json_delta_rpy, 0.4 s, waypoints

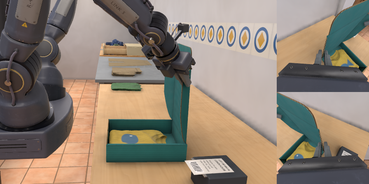R 539 -141 285, 56 42 -71, 60 -80 0, 8. L 553 135 283, 51 -48 -71, -69 -73 0, 8. Base. Camera 274 -937 458, 14 96 -25, 99 -14 3

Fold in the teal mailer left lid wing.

{"right": {"position": {"x": -6.0, "y": 11.7, "z": -0.9}, "rotation": {"roll": 0.4, "pitch": 0.2, "yaw": -14.8}, "grip": 0.08}, "left": {"position": {"x": -6.0, "y": -10.8, "z": -0.9}, "rotation": {"roll": -0.4, "pitch": 0.0, "yaw": 15.3}, "grip": 0.08}, "base": {"forward": 0.0, "left": -0.1, "turn_left": 0.0}}
